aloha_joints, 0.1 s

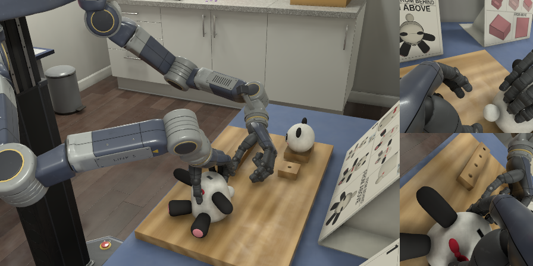R joints 28 64 -72 69 88 -74 -59, 532 -57 97, 4 -1 -100, -1 100 -1, 77, tips 15 8 124, 21 100 125, 4 101 125, -12 94 121, -28 103 103. L joints 35 49 -63 59 98 -56 -5, 583 58 87, -29 -75 -60, -94 34 2, 48, tips 15 -15 124, 24 -79 126, 6 -78 125, -10 -41 59, -22 -40 53. Torso joints 585. Base. Camera 861 -716 654, -40 78 -48, 90 44 -4
[0.616, 0.851, -1.104, 1.038, 1.710, -0.980, -0.081, 0.50, 0.015, -0.015, 0.124, 0.024, -0.079, 0.126, 0.006, -0.078, 0.125, -0.010, -0.041, 0.059, -0.022, -0.040, 0.053, 0.496, 1.114, -1.265, 1.212, 1.545, -1.287, -1.028, 0.81, 0.015, 0.008, 0.124, 0.021, 0.100, 0.125, 0.004, 0.101, 0.125, -0.012, 0.094, 0.121, -0.028, 0.103, 0.103, 0.585, 0.000, 0.000, 0.000]

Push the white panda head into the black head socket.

[0.693, 1.007, -1.187, 1.147, 1.581, -0.999, 0.115, 0.96, 0.015, 0.009, 0.124, 0.024, -0.103, 0.125, 0.006, -0.103, 0.125, -0.010, -0.041, 0.064, -0.021, -0.039, 0.057, 0.528, 1.102, -1.280, 1.277, 1.492, -1.240, -0.898, 0.65, 0.016, 0.042, 0.118, 0.020, 0.082, 0.127, 0.004, 0.092, 0.125, -0.011, 0.090, 0.122, -0.028, 0.104, 0.103, 0.585, 0.000, 0.000, 0.000]
